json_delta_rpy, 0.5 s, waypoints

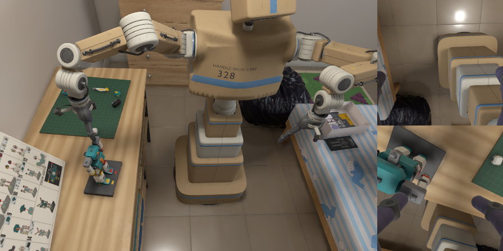R 310 -592 1035, 0 0 -100, -95 -30 0, 76, tips 0 -47 146, 0 46 146. L 346 221 995, 0 0 -100, 0 -100 0, 126, tips 0 75 146, 0 -74 147. Base. Camera 877 -313 1784, -61 9 -79, 6 100 7

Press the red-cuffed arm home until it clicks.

{"right": {"position": {"x": -0.4, "y": -1.0, "z": -5.7}, "rotation": {"roll": 0.0, "pitch": -0.4, "yaw": -0.2}, "grip": 0.61, "thumb": {"thumb_x": 0.0, "thumb_y": -0.8, "thumb_z": -0.5}, "index": {"index_x": 0.0, "index_y": 0.3, "index_z": 0.0}}, "left": {"position": {"x": -0.2, "y": 0.1, "z": 0.0}}, "base": {"forward": 0.1, "left": 0.0, "turn_left": 0.0}}
